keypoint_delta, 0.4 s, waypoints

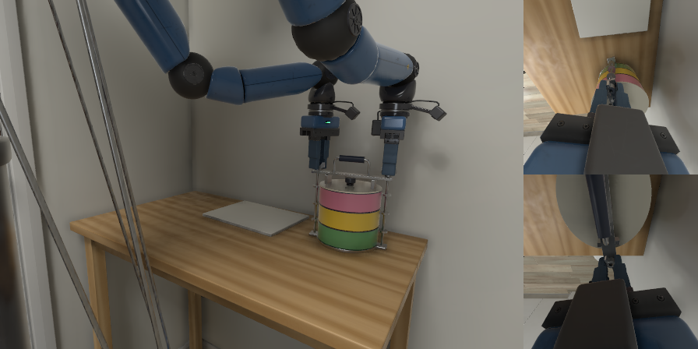R 302 120 726, -1 100 -1, 40 1 92, 15. L 148 122 804, -1 100 0, 81 1 59, 17. Base. Camera 317, 0 19 98, 100 -2 0

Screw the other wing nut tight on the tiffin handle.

R501500501483500520513500475 L500500500501499471498499528 B500500500
